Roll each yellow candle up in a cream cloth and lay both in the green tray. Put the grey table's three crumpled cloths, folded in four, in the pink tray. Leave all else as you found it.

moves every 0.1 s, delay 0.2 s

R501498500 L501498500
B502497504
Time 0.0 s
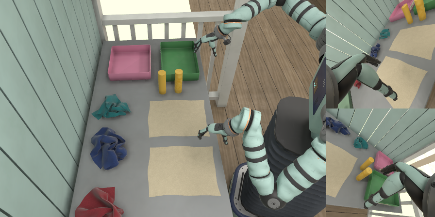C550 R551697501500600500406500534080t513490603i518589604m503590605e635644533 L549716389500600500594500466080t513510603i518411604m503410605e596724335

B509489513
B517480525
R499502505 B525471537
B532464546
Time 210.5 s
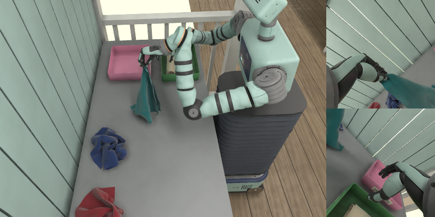C550 R501735536474597500404474498058t513504605i518574606m504575606e576736587 L480679459465594499594535502000t512468606i518460605m503459606e532706419

hold
hold
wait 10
Le497489483
Le495474464
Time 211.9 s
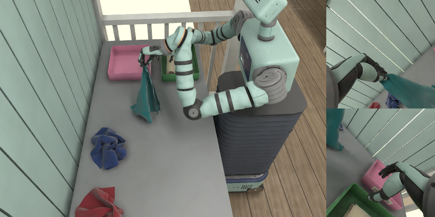C550 R501735536474597500404474498058t513504605i518574606m504575606e576736587 L480679459465594499594535502000t512468606i518460605m503459606e532706419

L502498499t501488497i499506498e496464458
Lt501487496i499507497e499459460
Lt501487496i499508497m501504498e503456464
Lt502486495i499508496m501505497e506455468
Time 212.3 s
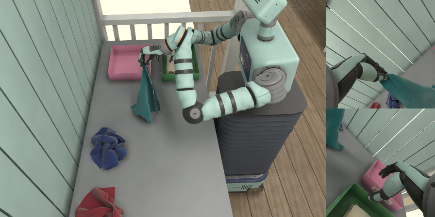C550 R501735536474597500404474498058t513504605i518574606m504575606e576736587 L480679459465594498594535502000t512467606i517460605m503459606e531691402

Lt502484494i499509496e508454474
Le509458480
L501498499
hold
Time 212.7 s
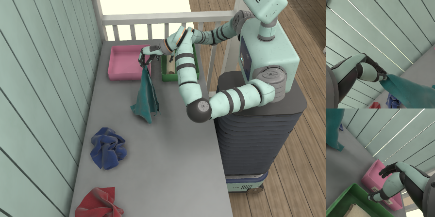C550 R501735536474597500404474498058t513504605i518574606m504575606e576736587 L481679459465594499594535502000t511467605i515459605m503459606e534671391

Lt502488496i502508497m501504498e501497498
Lt502491498i502506498m501503499
L502498499
Lt501490497
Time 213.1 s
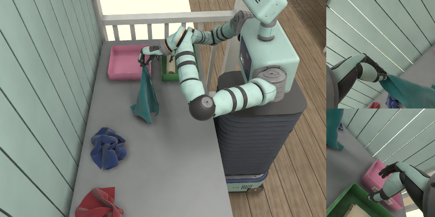C550 R501736536474597500403474498058t513504605i518574606m504575606e576736587 L480679459465594499594535502000t512467606i517460605m503459606e535669390

hold
hold
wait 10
R505499490502497500500t500501500m500498500
R510499479505494499500t500506500i500494500m500492500
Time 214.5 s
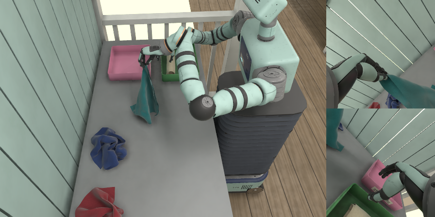C550 R501735536474597500404474498058t513504605i518574606m504575606e576736587 L481679459465594499594535502000t513467606i518460605m504459606e535669390

R513499468508492498500t500511500i500490500m500488500
R515500459510490497500t500510500i500490500m500488500
R516500456511488496500t500510500i500489500m500494500
R515500457512488497500t500508500i500494500m500494500
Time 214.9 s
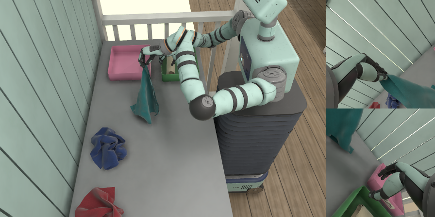C550 R506736523476597507404477483039t513513605i517565606m504564606e569738578 L481679459465594499594535502000t513467606i518460605m504459606e535669390

R512500458511488498500t500504500i500495500
R511500458511488498500t500500499m500499499e479501465
R510500459512489500500t500505499i500495499m500497499
R509500459512490502500t500502500i500499500m500499500
